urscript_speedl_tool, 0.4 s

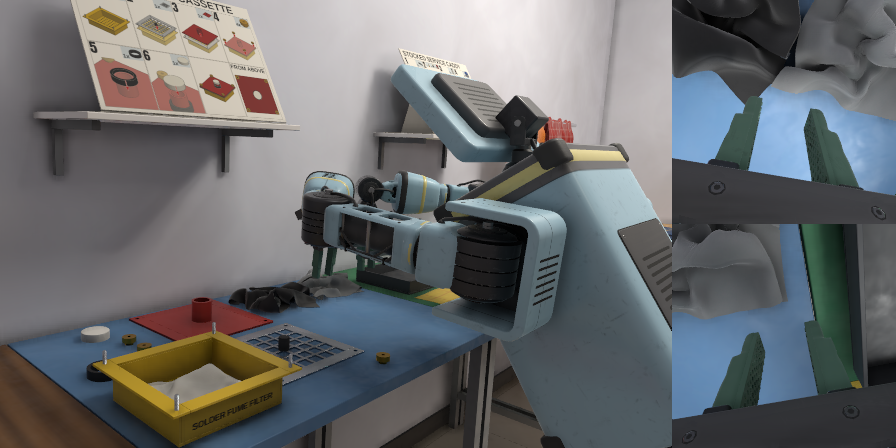R 96 332 1475, 1 100 0, 67 -1 74, 34. L -21 329 1363, -9 99 8, 67 0 74, 36. Base. Camera 410, 1 15 99, 100 -4 0

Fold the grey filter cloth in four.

speedl(in_tool([0.010, -0.015, 0.010, 0.00, 0.00, 0.00]), a=5) # right
rq_move(177) # right
speedl(in_tool([0.005, 0.010, 0.011, 0.00, 0.02, 0.00]), a=5) # left
rq_move(172) # left
set_base([0.000, 0.000, 0.000])
